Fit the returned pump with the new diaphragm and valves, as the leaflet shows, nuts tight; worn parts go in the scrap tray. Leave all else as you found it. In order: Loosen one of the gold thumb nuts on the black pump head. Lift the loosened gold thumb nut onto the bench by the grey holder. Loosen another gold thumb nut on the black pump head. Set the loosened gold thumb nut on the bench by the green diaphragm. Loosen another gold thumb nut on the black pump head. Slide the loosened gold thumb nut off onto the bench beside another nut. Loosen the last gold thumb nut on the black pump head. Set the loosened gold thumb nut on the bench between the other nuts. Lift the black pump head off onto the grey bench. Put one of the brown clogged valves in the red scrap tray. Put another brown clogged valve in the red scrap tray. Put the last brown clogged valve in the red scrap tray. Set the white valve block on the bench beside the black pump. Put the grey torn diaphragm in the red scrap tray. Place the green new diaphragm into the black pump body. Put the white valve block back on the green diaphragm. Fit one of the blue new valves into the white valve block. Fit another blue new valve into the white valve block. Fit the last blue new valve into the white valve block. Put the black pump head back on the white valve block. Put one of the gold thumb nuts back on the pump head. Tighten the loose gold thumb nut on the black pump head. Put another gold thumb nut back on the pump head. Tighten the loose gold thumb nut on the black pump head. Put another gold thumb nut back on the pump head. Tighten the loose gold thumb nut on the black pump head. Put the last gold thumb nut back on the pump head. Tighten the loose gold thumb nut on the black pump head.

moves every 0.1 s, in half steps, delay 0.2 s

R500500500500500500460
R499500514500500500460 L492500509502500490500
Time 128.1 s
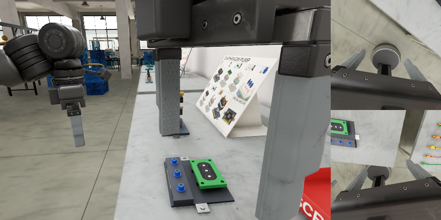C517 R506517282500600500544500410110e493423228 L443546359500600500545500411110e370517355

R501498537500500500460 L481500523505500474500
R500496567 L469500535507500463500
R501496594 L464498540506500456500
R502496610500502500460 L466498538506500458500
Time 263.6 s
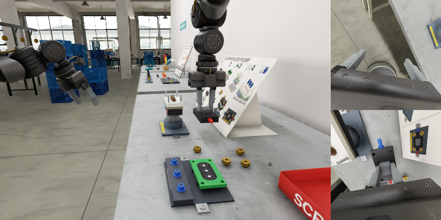C517 R530549404500600500599500511027e532443355 L421545432532591527581488443110e346520370

R509552471
R505526487
R501512494500500500517
hold
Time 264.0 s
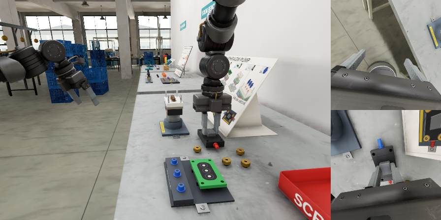C517 R533564397500600500599500510027e532454350 L421545432532591527581488443110e346520370

hold
hold
hold
hold
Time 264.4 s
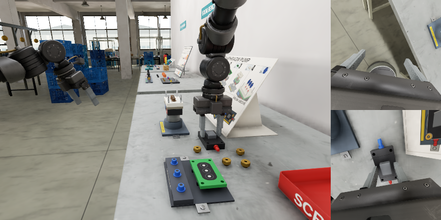C517 R534565397500600500599500510044e532455349 L421545432532591527581488443110e346520370

R498476502
R493450505500500500480e516460499
R481428517
R466420528
R453410542
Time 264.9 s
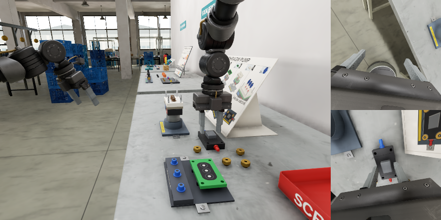C517 R533560397500600500599500510044e533451349 L421545432532591527581488443110e346520370

R446408549
R439416552
R432426557e470456551
R427450562e456470561
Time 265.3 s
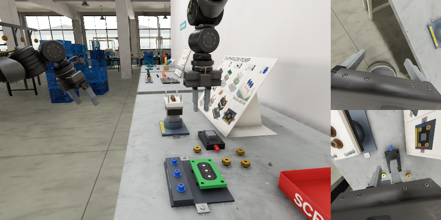C517 R525543404500600501599500510024e534441353 L421545432532591527581488443110e346521370

R425472565e445486565
R437494555
R456508539
R480510519
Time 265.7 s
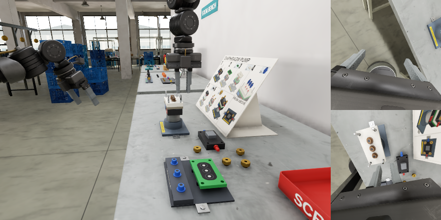C517 R510531417500600500599500510024e526435364 L421545432532591528581488443110e347521370

R495504505
hold
hold
hold
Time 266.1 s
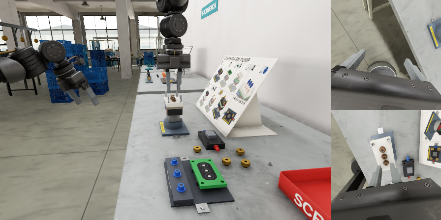C517 R504533422500600500599500510024e520436370 L421545432532591527581488443110e347521370

R498518502
R500536500
R500538498
R502526500
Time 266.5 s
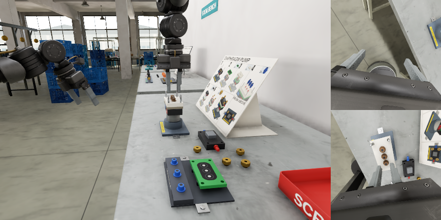C517 R504533422500600500599500510024e520437370 L421545432532591527581488443110e347521370

R500512500
hold
hold
R500500500500500500476
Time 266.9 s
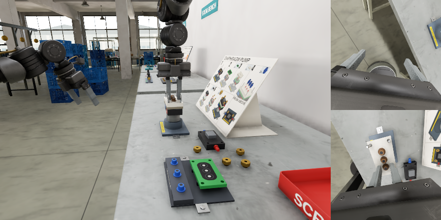C517 R504540422500600500599500510024e518441370 L421545432532591527581488443110e347521370

hold
hold
hold
hold
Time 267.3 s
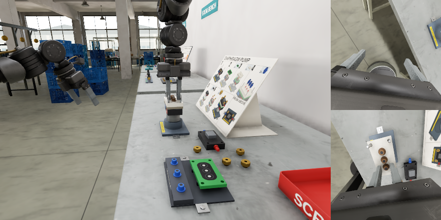C517 R504540422500600500599500510017e518441370 L421545432532591527581488443110e347521370

hold
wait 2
R500472500
R500446498
R508430491
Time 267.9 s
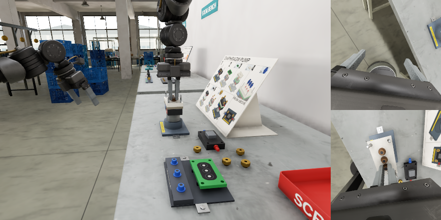C517 R504540422500600500599500510011e518441370 L421545432532591527581488443110e347521370

R514438478
R538460450e547462458
R559488424e562480432 Le498498500
R575512406e571500416
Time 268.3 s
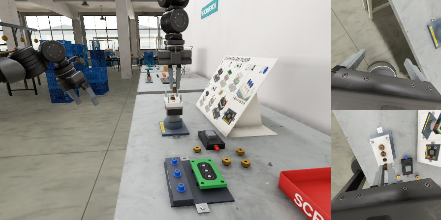C517 R506528420500600500599500510011e523434367 L421545432532591527581488443110e347521370

R580526397e567510405 Le500506502
R580530397e561512404
R578534399e551512404 Le498494500
R574540398e543518402
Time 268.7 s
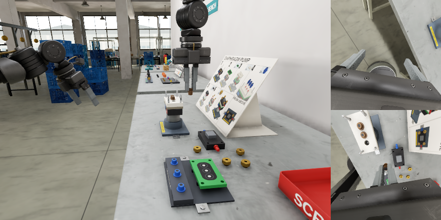C517 R519528403500600500599500510011e536432351 L421545432532591527581488443110e347522370

R576536400e536510403
R578540399
R580538399
R578538399
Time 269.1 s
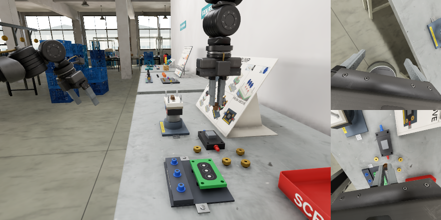C517 R535536382500600500599500511011e546434331 L421545432532591527581488443110e346520370

R578540399
R576538400e510508427
R576536400500500498500
R572534408
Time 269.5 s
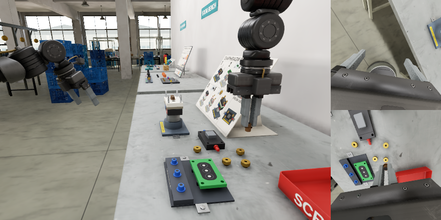C517 R552544362500600500599500511011e550438313 L421545432532591527581488443110e346520370

R565530416
R548524438
R529514463
R513506484
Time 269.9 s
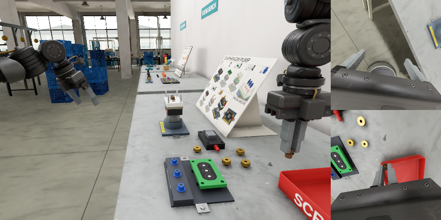C517 R567551343500600500599500511011e551440300 L421545432532591527581488443110e347521370

hold
hold
hold
hold
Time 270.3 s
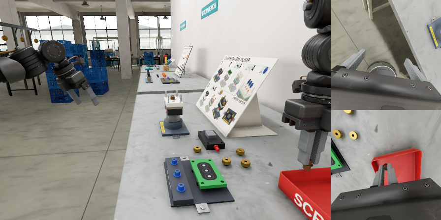C517 R571553338500600500599500511011e551441297 L421545432532591527581488443110e347521370

R499520496
R497542495
R497554495
R500550500
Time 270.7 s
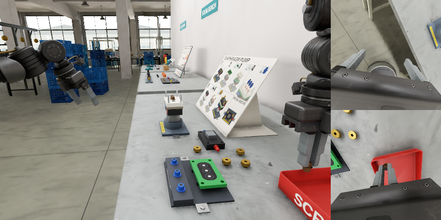C517 R570556337500600500599500511011e551441298 L421545432532591527581488443110e347521370

R500536498
R498520500e498510512
R498510500
R500504500500500500513
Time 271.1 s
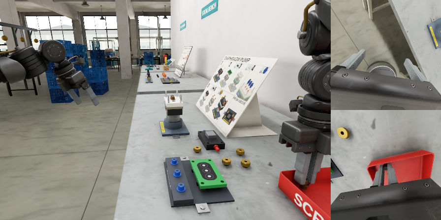C517 R570565337500600500599500511011e549448301 L421545432532591527581488443110e347521370

R500502500
hold
hold
R500500500
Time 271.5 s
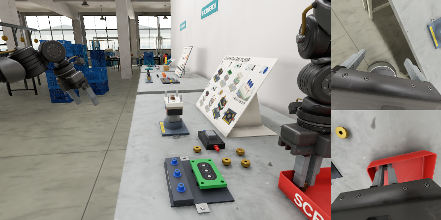C517 R570566337500600500599500511019e549448302 L421545432532591527581488443110e347521370

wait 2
R500474500
R498450502
R492434513
R478438530
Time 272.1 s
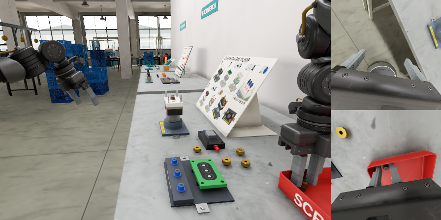C517 R570564337500600500599500511024e549447302 L421545432532591527581488443110e346521370

R462446560
R448456584e503480549
R437462598e500482567
R435462600e496484575
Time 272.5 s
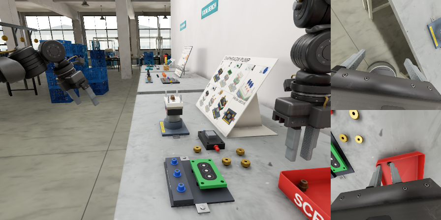C517 R566552343501600500599499511024e551440300 L421545432532591528581488443110e346521370

R433464599
R433466599
R431468599
R428470600
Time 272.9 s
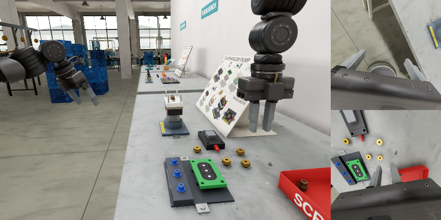C517 R553544363501600500599499511024e550437314 L421545432532591527581488443110e346521370

R426474600e472490594
R427476598
R427478596
R425480598
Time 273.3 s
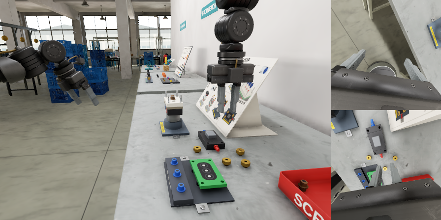C517 R538538383500600500599500511024e546436332 L421545432532591527581488443110e346521370

R425482596
R423482597e438492592
R423480597
R425482596
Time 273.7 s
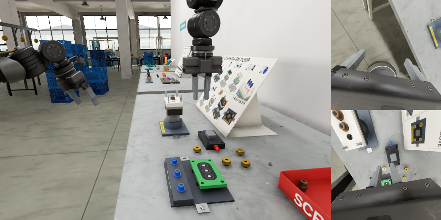C517 R523534403500600500599500511024e536436351 L421545432532591528581488443110e346521370

R433492585
R446506569
R468528541
R486546518
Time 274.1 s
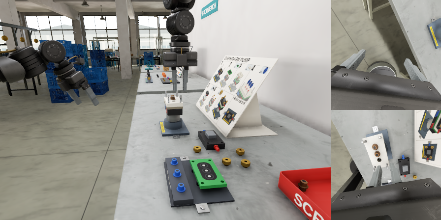C517 R508531422500600500599500511024e521435369 L421545432532591527581488443110e346520370

R500542502
R502528498502500500476
R500512500
R500504500500500500500
